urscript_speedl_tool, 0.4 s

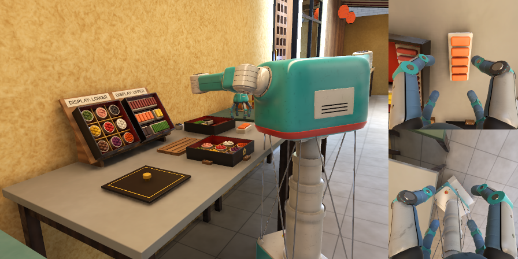R 613 295 1575, 1 100 0, 45 0 -89, 80, tips 0 -47 123, 47 0 123, 0 46 123, -46 0 123. L 247 318 1564, 0 100 -1, 96 1 27, 81, tips 0 48 123, 48 0 123, 0 -47 123, -47 0 123. Base. Camera 1188, -1 24 97, 100 4 0

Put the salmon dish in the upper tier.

speedl(in_tool([0.000, 0.000, 0.000, 0.00, 0.00, 0.00]), a=5) # right
rq_move(95) # right
set_thumb([0.000, 0.000, 0.000]) # right
set_index([0.000, 0.000, 0.000]) # right
set_middle([0.000, 0.000, 0.000]) # right
set_ring([0.000, 0.000, 0.000]) # right
speedl(in_tool([-0.008, 0.045, 0.071, 0.00, 0.01, -0.02]), a=5) # left
rq_move(91) # left
set_thumb([0.000, 0.000, 0.000]) # left
set_index([0.000, 0.000, 0.000]) # left
set_middle([0.000, 0.000, 0.000]) # left
set_ring([0.000, 0.000, 0.000]) # left
set_base([0.000, 0.000, 0.000])
